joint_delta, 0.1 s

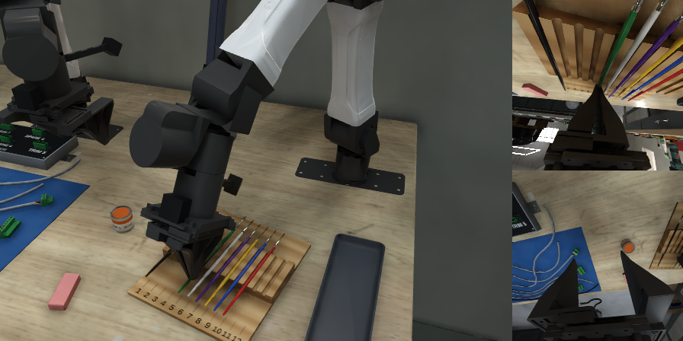R joints 38 10 92 78 90 38, 268 -106 132, 0 0 -100, 1 100 0, 75. L joints 29 9 119 23 98 15, 391 130 25, 49 -11 -87, 21 98 0, 2. Camera 772 332 481, -79 -24 -56, -30 95 1

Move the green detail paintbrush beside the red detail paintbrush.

L500487481540500499498
